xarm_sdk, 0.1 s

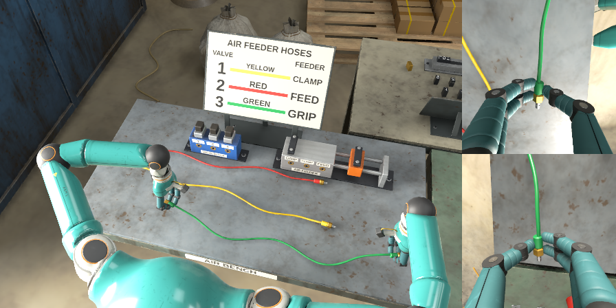R 415 -527 74, 1 0 -100, 97 25 1, 8, tips 0 -14 144, 12 11 145, -12 12 146. L 391 178 67, 0 -1 -100, -99 15 0, 8, tips 0 12 144, 12 -12 146, -12 -14 146. Base. Camera -278 -295 1246, 60 23 -77, 31 -95 -4
right.set_servo_cartesian([415.3, -527.4, 74.0, 179.5, 0.0, 104.7])
right.set_gripper_position(56)
right.move_thumb(0.0, -13.6, 143.9)
right.move_index(11.5, 11.1, 145.5)
right.move_middle(-11.5, 12.3, 145.6)
left.set_servo_cartesian([391.4, 178.3, 67.1, 179.9, -0.7, -98.5])
left.set_gripper_position(55)
left.move_thumb(0.0, 12.1, 144.0)
left.move_index(11.5, -12.4, 146.0)
left.move_middle(-11.5, -13.7, 145.8)
base.move(0.0, 0.0, 0.0)

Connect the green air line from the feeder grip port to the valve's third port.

right.set_servo_cartesian([447.4, -485.0, 94.1, 179.6, 0.0, 117.5])
right.set_gripper_position(0)
right.move_thumb(0.0, 15.9, 126.1)
right.move_index(11.5, -12.0, 133.4)
right.move_middle(-11.5, -11.8, 133.4)
left.set_servo_cartesian([420.9, 168.7, 86.4, 179.8, -0.7, -109.8])
left.set_gripper_position(0)
left.move_thumb(0.0, -17.9, 125.3)
left.move_index(11.5, 12.5, 132.9)
left.move_middle(-11.5, 11.0, 133.3)
